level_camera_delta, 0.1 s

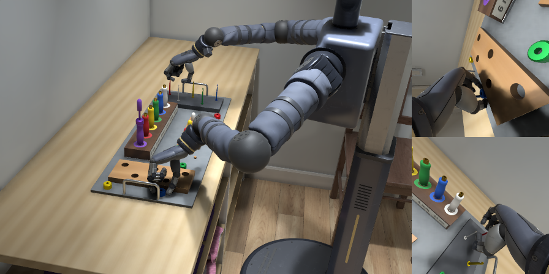R -72 751 1717, -13 99 0, -99 -13 -1, 12, tips 17 28 106, 17 66 108, 6 44 74, -10 40 66, -21 39 59. L -88 828 1134, -9 85 -51, 98 0 -18, 17, tips 15 -25 124, 15 -69 125, 7 -44 74, -10 -40 66, -21 -39 60. Base. Camera 854, 2 50 87, 100 -5 0

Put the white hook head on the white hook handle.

R500500500500500500501t500499501i500501500m500500500l500500500 L500500500500500500495t500496500i500503500m500501499r500500500l500500500 B500500500
